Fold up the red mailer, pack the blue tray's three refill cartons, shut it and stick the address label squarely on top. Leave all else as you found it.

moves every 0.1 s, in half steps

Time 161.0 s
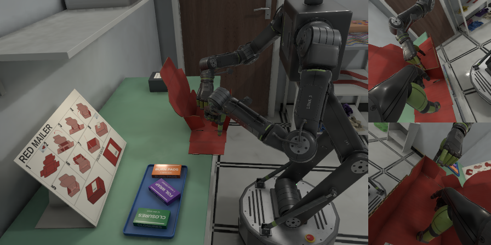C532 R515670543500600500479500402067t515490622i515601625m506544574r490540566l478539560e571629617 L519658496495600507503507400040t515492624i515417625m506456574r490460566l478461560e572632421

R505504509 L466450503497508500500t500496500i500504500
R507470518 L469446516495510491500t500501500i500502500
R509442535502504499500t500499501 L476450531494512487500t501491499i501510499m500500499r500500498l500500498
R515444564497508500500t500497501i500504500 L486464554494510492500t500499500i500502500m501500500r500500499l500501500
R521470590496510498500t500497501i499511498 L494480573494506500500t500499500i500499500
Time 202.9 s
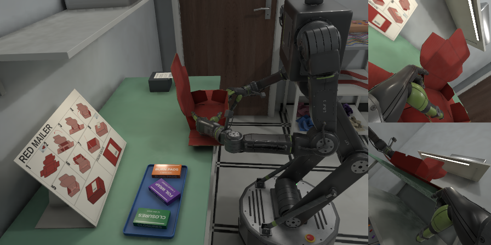C532 R542694601432557454452418468071t515487623i515604624m506544574r490540566l478539560e635643604 L509652513510507599599505490071t517512623i517395624m506457574r490459566l479461559e602649448

L499514511501500507500t499501500i493499498m500500501
L501514517500500503500t498501500i493500499e499502508
L504512520500500500500i494503500
L504510520500500500500t497500500i495505501e499500498
L502510521i496506502e497500497
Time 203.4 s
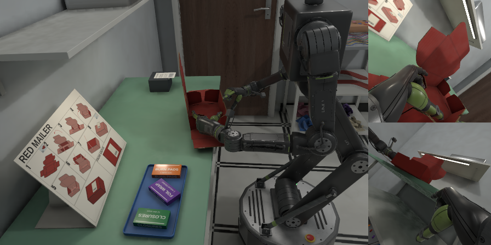C532 R542694601432557454452418468071t515487623i515604624m506544574r490540566l478539560e635643604 L510654518510508599599510490070t515512623i514397624m506457575r490459566l479461559e602650450

L500508516t499500500i496506502e497500500
L500506513t501500500i498506501e500500506
L499504508e501500504
L501504504e501500502
Li499501500
Li500501500m500500499
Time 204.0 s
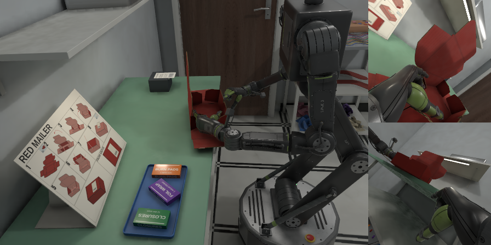C532 R542694601432557454452418468071t515487623i515604624m506544574r490540566l478539560e635643604 L509654520509507599599509490067t515512623i513403625m506457575r490459566l479461559e601650451

hold
hold
Li500501501
Li500502501m500500501
hold
hold
hold
Li500501500
hold
Li499500500m500499500
hold
Li499500500
hold
Li499500500
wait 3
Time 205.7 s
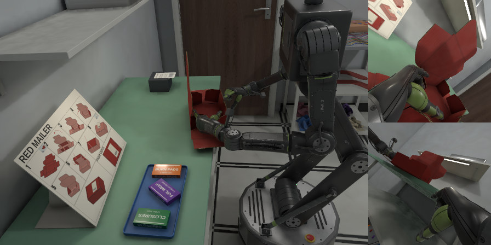C532 R542694601432557454452418468071t515487623i515604624m506544574r490540566l478539560e635643604 L509654520509507599599509490068t515512623i516402626m506456574r490459566l479461559e601650451

Lt499499499
Li498500499
hold
Lt500499500
Lt501500501
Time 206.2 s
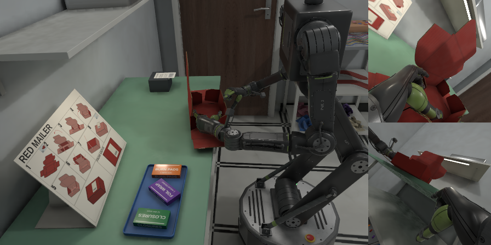C532 R542694601432557454452418468071t515487623i515604624m506544574r490540566l478539560e635643604 L510654520509507599599509490066t515510622i515402625m506456574r490459566l479461559e601650451

Lt501501501i499500500m500501500
Li499501501
Lt500501500i499502501
hold
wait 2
Li499501500m500499501
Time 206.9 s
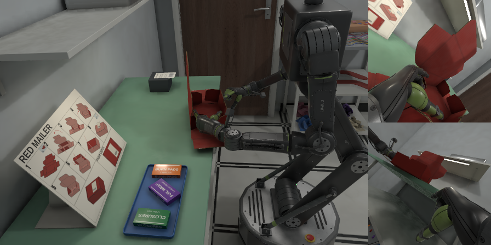C532 R542694601432557454452418468071t515487623i515604624m506544574r490540566l478539560e635643604 L509654520509507599599509490067t515512623i515403626m506457574r490459566l479461559e601650451

hold
Li499500500
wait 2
Li499501500
hold
Li499500500
Lm500499500
hold
Li499501500m500500499
Li499500500
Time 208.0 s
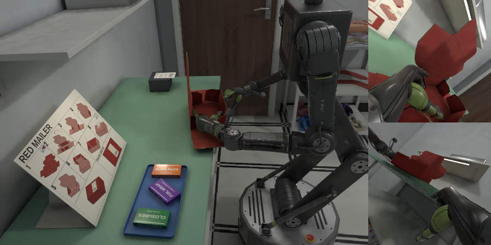C532 R542694601432557454452418468071t515487623i515604624m506544574r490540566l478539560e635643604 L509654520509507599599509490069t515512623i515401626m506456574r490459566l479461559e601650451

Li499500499
hold
Li499500499
Li499499500
Li499500500m500500501
Li499502501
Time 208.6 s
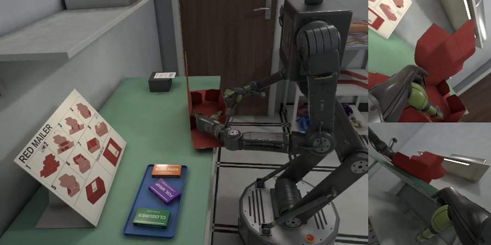C532 R542694601432557454452418468071t515487623i515604624m506544574r490540566l478539560e635643604 L510654520509507599599509490069t515512623i516400625m506456574r490459566l479461559e601650451

hold
Li499503501
hold
Li499502500
Li499501500
hold
hold
hold
hold
Li499500500
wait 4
Lm500500499
Li498500499
hold
hold
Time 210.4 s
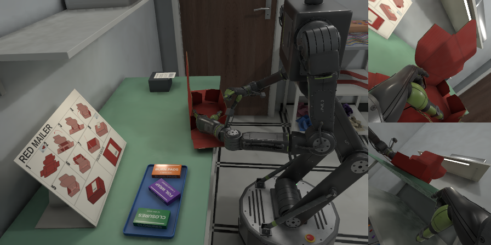C532 R542694601432557454452418468071t515487623i515604624m506544574r490540566l478539560e635643604 L510654520509507599599509490068t515512623i515402625m506456574r490459566l479461559e601650451

Lm500500501
Li499500500
Li499501501
Li499502501
Li499503501
R510474499503500495500 L500498500501500492500
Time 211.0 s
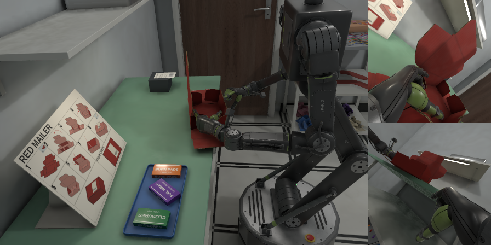C532 R542694601432557454452418468071t515487623i515604624m506544574r490540566l478539560e635643604 L510654520509507599599509490068t515512623i515402626m506457574r490459566l479461559e601650451

R526434496508502488500e578458518 L500492500500500482500
R527408498513498481500e587436544 L502488499498500473500i499501500
R508402504517488477500e554426580 L500488497497500471500
R489412509521478475500 L499488498499500474500i499499499
R481428511521472475500 L496490501499500477500
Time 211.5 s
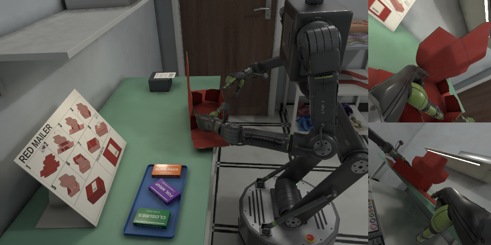C532 R546673602447574459442433454071t515487623i515604624m506544574r490540566l478539560e649626620 L510652520511507599599488490067t515512623i515403626m506457574r490459566l479461559e599647442

R478440511523472475500 L496492501498500486500
R472448510523474475500 L497498500499500493500i500499500
R461454504525474476500
R446458498527476477500e398416584
R439464499527482480500e396436560 Li500501500
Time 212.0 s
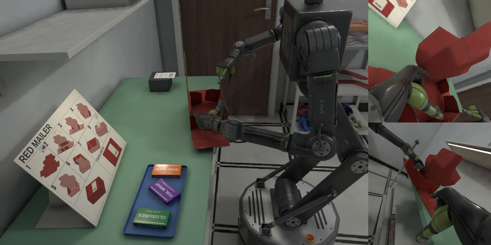C532 R539662605473590466444457429071t515487623i515604624m506544574r490540566l478539560e630605646 L509651520511507599598481491068t515512623i515402626m506457574r490459566l479461559e598647440

R439474502524486485500e414482526
R440480501521488488500e423526499 Li500501500
R436484499522488486500e418552483
R419488500524490485500e394570464
R402494502524490485500e374570450 Li499500500
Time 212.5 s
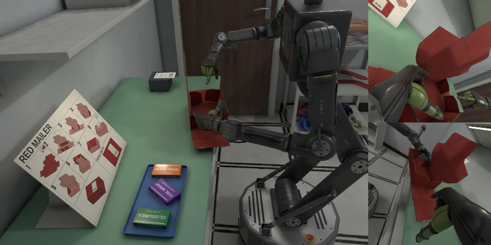C532 R520657606493599487450485415071t515487623i515604624m506544574r490540566l478539560e606611646 L509651520511507599598481491067t515512623i516403626m506457574r490459566l479461559e598647440

R392498502525490486500e364542448 Li499501500
R390502504524492488500
R395506506520494493500
R407514505517496496500 Li499501500
R444528503
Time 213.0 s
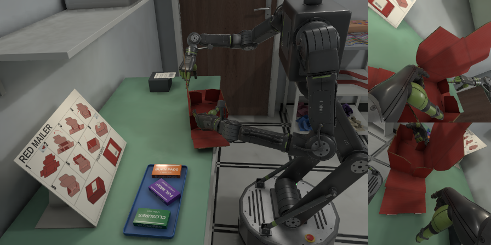C532 R493660609504600506456507411071t515487623i515604624m506544574r490540566l478539560e572615632 L509651520511507599598481491067t515512623i516405626m506457574r490459566l479461559e598647440

R482538500
R503536500
R506526500 Li499500500
R503516500
R502510499
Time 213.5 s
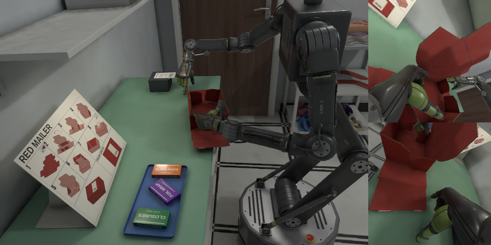C532 R491668609504600507456508411071t515487623i515604624m506544574r490540566l478539560e570617629 L509651520511507599598481491066t515512623i516405626m506457574r490459566l479461559e598647440

R500504497 Li499501500
L502498499m500499500
R502498499
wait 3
R503496500 Lm499500500
hold
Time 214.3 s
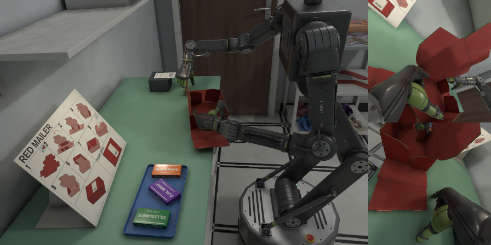C532 R491669609504600507456508411071t515487623i515604624m506544574r490540566l478539560e571618629 L509651520511507599598481491066t515512623i515406626m506456574r490459566l479461559e598647440

hold
hold
hold
Lm500501500
hold
Lm501500501
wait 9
Lm500500499
hold
hold
hold
hold
Li500499500m500500501
hold
hold
hold
Lm499500500
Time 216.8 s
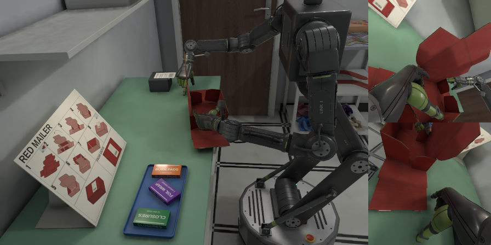C532 R491669609504600507456508411071t515487623i515604624m506544574r490540566l478539560e571618629 L509651520511507599598481491066t515512623i516405626m506457574r490459566l479461559e598647440

hold
hold
Lm500499500
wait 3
Li499500500
Lm501500501
hold
hold
Li499500500
hold
hold
Li499500500
Lm499500499
Li500499500
hold
hold
R506498498 Li499499499
R517498499
